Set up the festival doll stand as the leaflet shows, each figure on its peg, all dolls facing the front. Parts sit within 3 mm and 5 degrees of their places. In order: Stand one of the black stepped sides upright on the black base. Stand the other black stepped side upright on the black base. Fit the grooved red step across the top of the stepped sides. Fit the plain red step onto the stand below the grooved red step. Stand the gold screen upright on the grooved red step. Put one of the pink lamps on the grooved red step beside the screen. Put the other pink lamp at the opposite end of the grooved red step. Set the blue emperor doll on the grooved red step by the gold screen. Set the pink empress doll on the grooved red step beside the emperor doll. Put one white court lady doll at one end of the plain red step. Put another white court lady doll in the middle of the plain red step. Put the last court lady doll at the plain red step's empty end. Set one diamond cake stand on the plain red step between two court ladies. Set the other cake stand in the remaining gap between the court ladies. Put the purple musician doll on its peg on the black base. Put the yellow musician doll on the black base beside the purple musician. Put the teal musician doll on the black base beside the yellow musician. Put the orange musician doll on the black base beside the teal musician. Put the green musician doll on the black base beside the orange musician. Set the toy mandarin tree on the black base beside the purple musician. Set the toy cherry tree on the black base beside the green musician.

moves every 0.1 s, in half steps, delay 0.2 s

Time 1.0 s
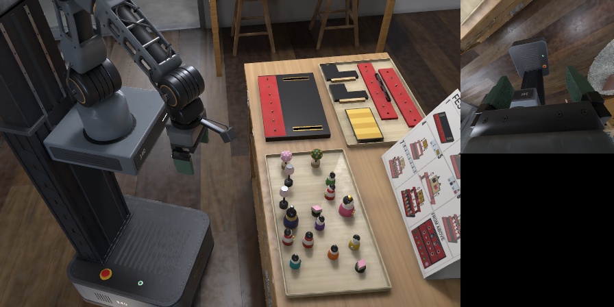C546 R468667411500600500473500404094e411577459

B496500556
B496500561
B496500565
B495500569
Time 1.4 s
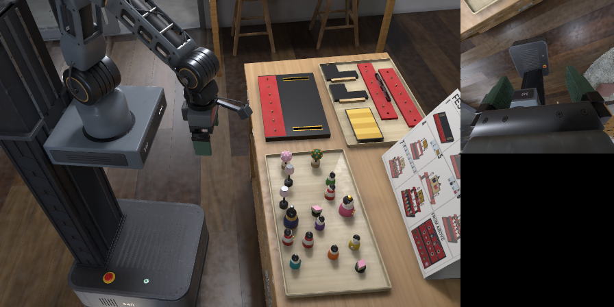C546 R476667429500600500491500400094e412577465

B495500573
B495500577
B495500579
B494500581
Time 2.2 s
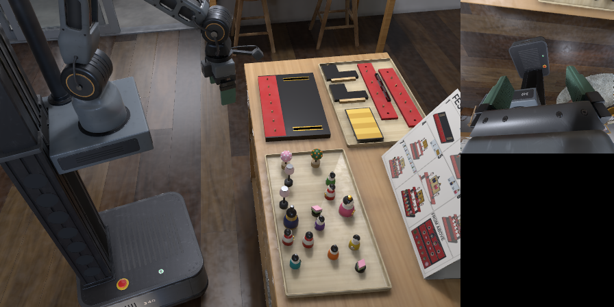C546 R483667477500600500538500407094e408577480

B494499584
B494499582
B494500580
B495500578
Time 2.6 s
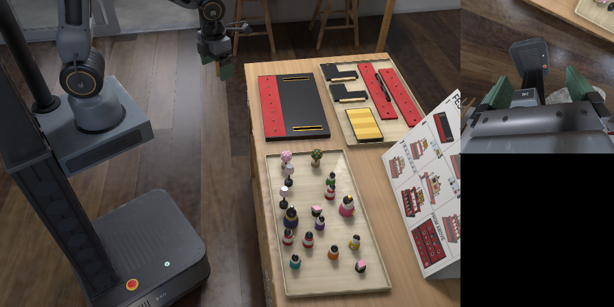C546 R478667500500600500557500418094e405577486

B495500575
B495500571
B495500567
R499500498 B496500564
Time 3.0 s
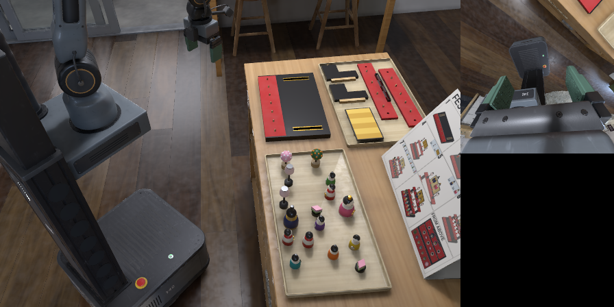C546 R466667524500600500576500436094e399577492

B496500559
B496500553
R502500499 B496500547
B497500542
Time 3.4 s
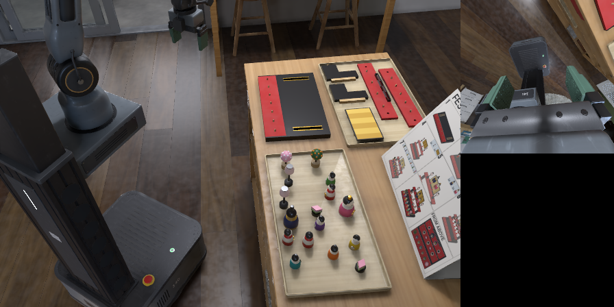C546 R455667537500600500586500449094e395577495

B498500536
B498500530
B498500523
B499500516
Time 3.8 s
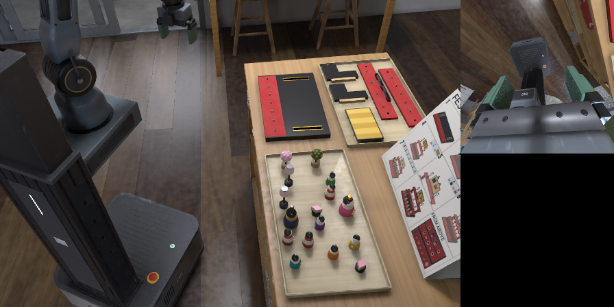C546 R445667547500600500592500461094e390577497

R501500498 B499500509
B501500505
B509500510
R501500502 B523500523
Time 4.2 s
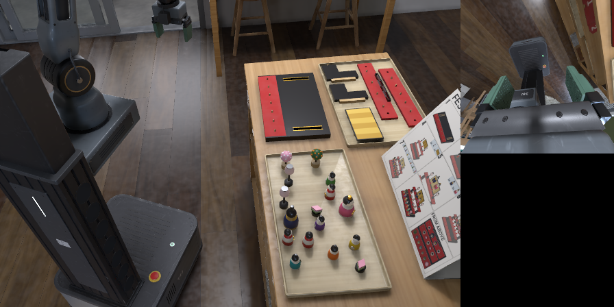C546 R442667549500600500593500464094e389577497

B537501538
R500502506 B548502550
B554503557
B556503558
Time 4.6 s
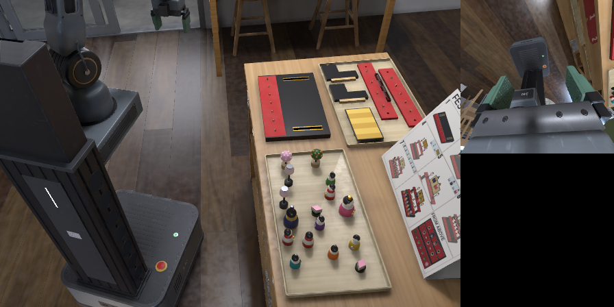C546 R438667570500600500597500475094e391577513

B554503555
B548502548
B538501538
B525501524
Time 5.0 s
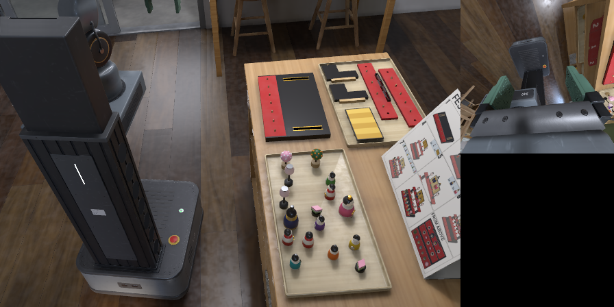C546 R426667604500600500600500492094e389577538

B511500510
R503498495 B503500498
B503500489
B506500482
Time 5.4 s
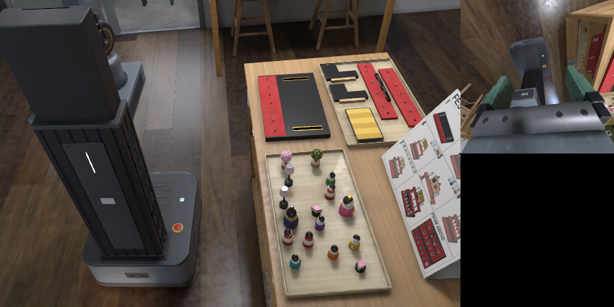C546 R422667612500600500600500496094e388577546

B510500475
B513500469
B515499462
B518499455
